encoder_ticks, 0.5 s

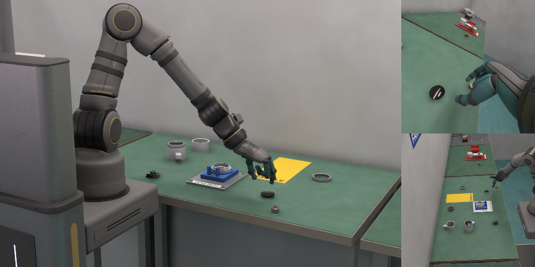R joints -11 19 -57 132 112 -8 -48, 332 -316 71, 32 -5 -95, -16 -99 -1, 25, tips 13 13 104, 13 66 105, 6 36 62. Torso joints 503. Base. Camera -1007 -917 598, 83 49 -27, 51 -86 0
1921,2266,1404,3555,3325,1962,1505,25,13,13,104,13,66,105,6,36,62,503,0,0,2048

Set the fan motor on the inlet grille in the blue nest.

1977,2493,1319,3513,3365,2194,1510,25,13,13,104,13,66,105,6,36,61,503,0,0,2048
